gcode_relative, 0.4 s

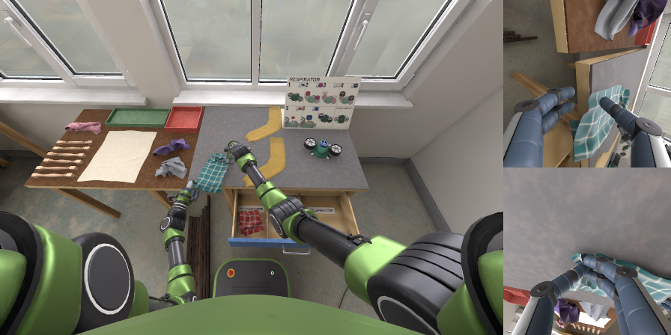R 679 134 788, 18 37 -91, -98 -6 -21, 0, tips 0 -8 145, 12 4 146, -12 3 147. L 517 293 761, 78 -13 -61, 61 -10 79, 36, tips 0 27 145, 12 -26 146, -12 -26 146. Base. Head 0 57. Camera 103 1 1601, 54 0 -84, 0 -100 0

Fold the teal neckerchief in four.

T2 G91 G1 X0.2 Y-0.4 Z-6.4 A0.0 B0.0 C0.0 S35.7
